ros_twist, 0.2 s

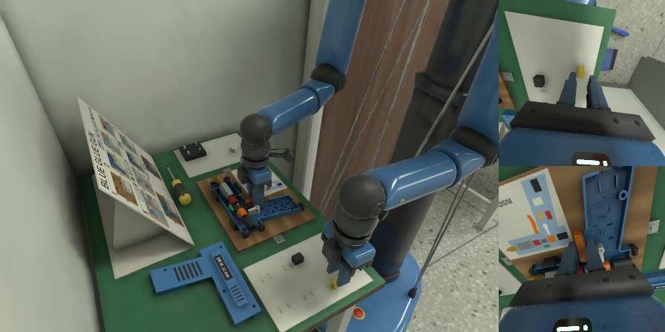R 416 -46 813, 0 0 -100, -3 100 0, 20. L 350 252 838, 0 0 -100, -5 100 0, 23. Base. Camera 661 542 1432, -28 -73 -62, -93 37 -1

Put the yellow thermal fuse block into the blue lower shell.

right_twist: {linear: {x: -0.002, y: 0.001, z: 0.034}, angular: {x: 0.00, y: 0.00, z: 0.00}}
right_gripper: {position: 0.029}
left_twist: {linear: {x: -0.001, y: -0.002, z: -0.021}, angular: {x: 0.00, y: 0.00, z: 0.04}}
left_gripper: {position: 0.023}
cmd_vel: {linear: {x: 0.000, y: 0.000}, angular: {z: 0.00}}
